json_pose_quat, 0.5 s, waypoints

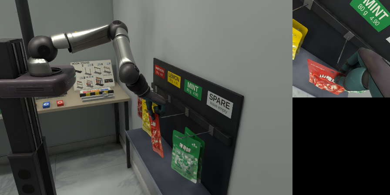R 535 -137 1116, 0 0 -100, 96 28 0, 0, tips 16 41 125, 16 56 126, 6 43 70, -9 40 62, -21 40 57. Camera 438 -947 1522, 7 93 -36, 100 -8 0
{"arm": {"position": [0.535, -0.137, 1.116], "rotation": [0.001, 0.600, 0.800, 0.001], "gripper": 0.000, "thumb": [0.016, 0.041, 0.125], "index": [0.016, 0.056, 0.126], "middle": [0.006, 0.043, 0.070], "ring": [-0.009, 0.040, 0.062], "little": [-0.021, 0.040, 0.057]}}

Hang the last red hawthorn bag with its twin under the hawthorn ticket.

{"arm": {"position": [0.482, -0.029, 1.123], "rotation": [0.000, 0.599, 0.801, 0.000], "thumb": [0.015, 0.045, 0.124], "index": [0.017, 0.051, 0.124], "ring": [-0.010, 0.040, 0.062]}}
